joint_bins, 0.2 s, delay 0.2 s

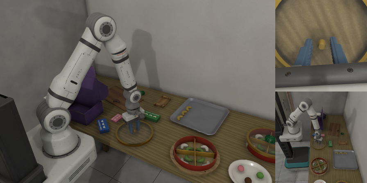R joints 27 34 133 1 13 88, 396 -168 26, 1 0 -100, -90 44 0, 32. Torso joints 519. Base. Camera -420 -696 835, 74 45 -51, 50 -87 -4

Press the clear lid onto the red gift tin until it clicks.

128 128 128 128 128 128 46 128 128 128 128
